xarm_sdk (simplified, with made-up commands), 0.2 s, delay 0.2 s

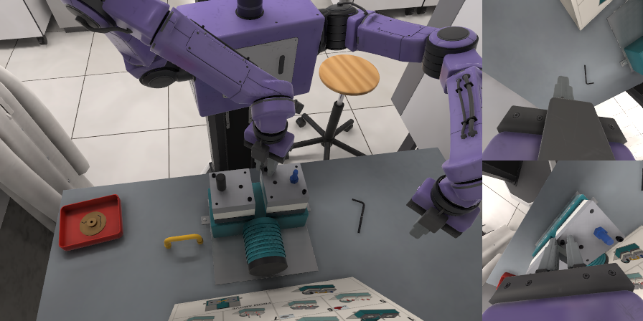R 366 -60 169, 0 0 -100, 76 65 0, 19. L 613 176 181, 0 0 -100, -88 -48 0, 0. Base. Camera 770 -243 807, -56 17 -81, 30 95 -1
right.set_servo_cartesian([366.4, -60.0, 168.9, 179.9, -0.2, 130.7])
right.set_gripper_position(174)
left.set_servo_cartesian([612.7, 175.9, 181.2, -179.9, -0.3, -61.6])
left.set_gripper_position(0)
base.move(0.0, 0.0, 0.0)

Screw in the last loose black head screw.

right.set_servo_cartesian([373.3, -55.4, 195.0, 179.8, -0.1, 158.6])
left.set_servo_cartesian([612.6, 175.8, 181.3, -179.9, -0.3, -61.6])
